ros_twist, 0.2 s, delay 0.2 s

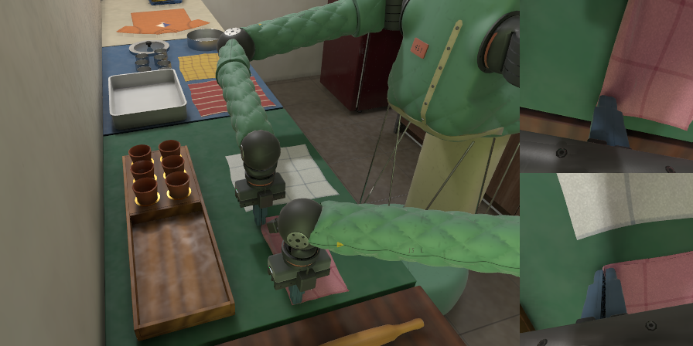R 758 127 14, 0 0 -100, -99 13 0, 2. L 792 362 14, 0 0 -100, -99 14 0, 0. Base. Camera 1078 771 709, -35 -71 -61, -90 44 0

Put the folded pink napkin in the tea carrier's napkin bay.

right_twist: {linear: {x: 0.000, y: 0.000, z: 0.000}, angular: {x: 0.00, y: 0.00, z: 0.00}}
right_gripper: {position: 0.000}
left_twist: {linear: {x: -0.002, y: 0.002, z: 0.016}, angular: {x: 0.00, y: 0.00, z: 0.04}}
left_gripper: {position: 0.012}
cmd_vel: {linear: {x: 0.000, y: 0.000}, angular: {z: 0.00}}
